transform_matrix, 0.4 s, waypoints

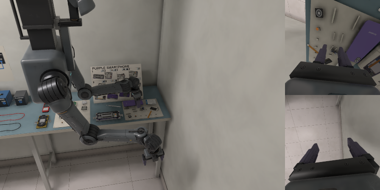R 515 -317 56, 11 23 -97, 99 5 13, 94. L 532 225 58, 16 -10 -98, -12 99 -12, 38. Base. Camera 239 -1137 1106, 19 80 -56, 98 -21 3
right matrix: -0.081 0.991 0.110 0.515 0.971 0.053 0.235 -0.317 0.227 0.126 -0.966 0.056; gripper: 0.094
left matrix: -0.981 -0.117 0.156 0.532 -0.133 0.986 -0.096 0.225 -0.142 -0.115 -0.983 0.058; gripper: 0.038
base: 0.000 0.000 0.000

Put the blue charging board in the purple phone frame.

right matrix: -0.081 0.991 0.110 0.515 0.970 0.053 0.236 -0.317 0.228 0.125 -0.966 0.056
left matrix: -0.953 0.239 0.187 0.582 0.232 0.971 -0.060 0.237 -0.196 -0.014 -0.981 0.051
